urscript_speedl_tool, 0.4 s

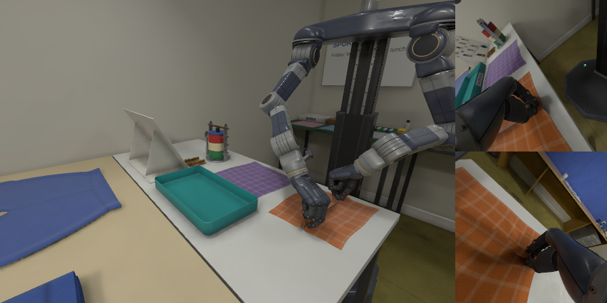R 241 383 510, -6 100 -6, 63 0 -78, 0, tips 15 37 126, 24 53 126, 6 49 127, -10 40 66, -22 39 60. L 401 384 659, 0 100 0, 63 0 -78, 0, tips 14 -37 125, 24 -48 125, 7 -47 126, -10 -40 63, -21 -39 57. Base. Camera 399, 0 32 95, 100 0 0

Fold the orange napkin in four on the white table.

speedl(in_tool([0.000, 0.000, -0.003, 0.00, 0.00, 0.00]), a=5) # right
rq_move(255) # right
set_thumb([0.014, 0.104, -0.060]) # right
set_index([-0.013, -0.043, -0.026]) # right
set_middle([-0.006, -0.046, -0.035]) # right
set_ring([0.000, 0.000, -0.008]) # right
set_little([0.002, 0.000, -0.008]) # right
speedl(in_tool([0.000, 0.002, 0.001, 0.00, 0.00, 0.00]), a=5) # left
rq_move(255) # left
set_thumb([0.000, 0.000, 0.000]) # left
set_index([0.000, 0.000, 0.000]) # left
set_middle([0.000, 0.000, 0.000]) # left
set_ring([0.000, 0.000, -0.009]) # left
set_little([-0.001, -0.002, -0.009]) # left
set_base([0.000, 0.000, 0.000])
